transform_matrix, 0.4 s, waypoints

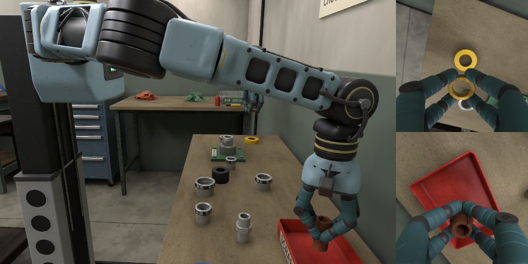R 566 -409 70, 0 0 -100, -85 53 0, 0, tips 20 -6 130, 19 6 130, -19 12 131, -19 -14 131. L 596 282 142, 0 0 -100, 22 -97 0, 8, tips 19 11 130, 19 -13 130, -19 -15 130, -19 14 130. Base. Camera 345 -790 351, 2 96 -27, 100 -2 0
right matrix: -0.528 -0.849 -0.004 0.566 -0.849 0.528 0.000 -0.409 0.002 0.003 -1.000 0.070; gripper: 0.000; thumb: 0.020 -0.006 0.130; index: 0.019 0.006 0.130; middle: -0.019 0.012 0.131; ring: -0.019 -0.014 0.131
left matrix: 0.975 0.224 0.001 0.596 0.224 -0.975 0.002 0.282 0.002 -0.001 -1.000 0.142; gripper: 0.008; thumb: 0.019 0.011 0.130; index: 0.019 -0.013 0.130; middle: -0.019 -0.015 0.130; ring: -0.019 0.014 0.130
base: 0.000 0.000 0.000

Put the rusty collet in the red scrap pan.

right matrix: -0.521 -0.854 -0.002 0.567 -0.854 0.521 -0.008 -0.410 0.007 -0.003 -1.000 0.046; thumb: 0.019 0.000 0.127; index: 0.019 -0.003 0.125; middle: -0.019 -0.001 0.125; ring: -0.019 -0.001 0.126
left matrix: 0.975 0.224 0.001 0.596 0.224 -0.975 0.000 0.283 0.001 0.000 -1.000 0.142; gripper: 0.000; thumb: 0.017 0.003 0.127; index: 0.022 -0.001 0.125; middle: -0.017 0.001 0.124; ring: -0.017 -0.001 0.123
